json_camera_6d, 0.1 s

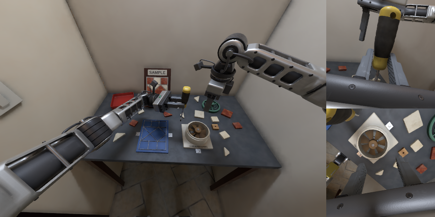R 187 -20 444, 1 68 73, 52 -63 58, 56. L 86 -24 474, 89 12 -43, -40 65 -65, 27. Base. Head 0 45. Camera 525, 0 -71 -71
{"right": {"position": [0.187, -0.020, 0.444], "rotation": [-0.853, -0.378, 0.359, 0.522, -0.629, 0.576], "gripper": 0.056}, "left": {"position": [0.086, -0.024, 0.474], "rotation": [-0.201, -0.752, -0.628, -0.399, 0.648, -0.648], "gripper": 0.027}, "base": [0.000, 0.000, 0.000], "head": [-0.001, 0.785]}

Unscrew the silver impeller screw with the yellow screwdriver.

{"right": {"position": [0.176, -0.017, 0.422], "rotation": [-0.911, -0.292, 0.291, 0.412, -0.642, 0.647], "gripper": 0.056}, "left": {"position": [0.086, -0.024, 0.474], "rotation": [-0.200, -0.753, -0.627, -0.399, 0.647, -0.649], "gripper": 0.017}, "base": [0.000, 0.000, 0.000], "head": [-0.002, 0.785]}
